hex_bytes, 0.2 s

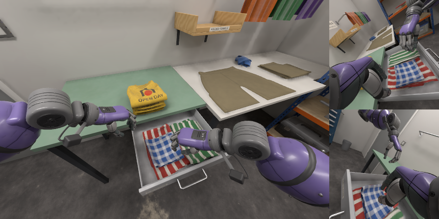R 56 395 184, -23 97 12, -88 -26 40, 17, tips 15 31 125, 21 63 125, 4 63 125, -12 63 122. L -145 352 240, 7 100 6, -74 9 -66, 28, tips 15 -25 124, 21 -68 125, 4 -68 125, -12 -68 121. Base. Head 0 45. Camera 1249, 0 71 71, 100 0 0

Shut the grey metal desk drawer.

7717AA88F6B1799917E958018268008007DA8008007D88008007D8800800800800800800800B56800800800800800800800800800800800800800800800800800
